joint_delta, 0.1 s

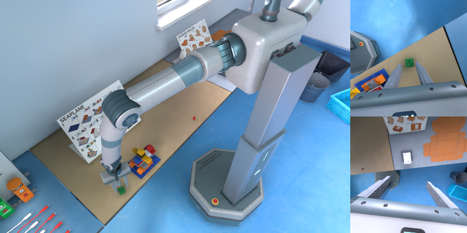R joints -4 124 8 123 121 -75 33, 415 -437 550, 0 0 -100, 0 -100 0, 128. L joints 54 94 -131 86 -65 15 -35, 128 741 47, 0 0 -100, 11 99 0, 47. Torso joints 887. Base. Camera -468 846 1168, 54 -40 -74, -59 -80 0

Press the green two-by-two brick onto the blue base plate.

R500500500501500500500500 L495497500498499494505500 B500500500
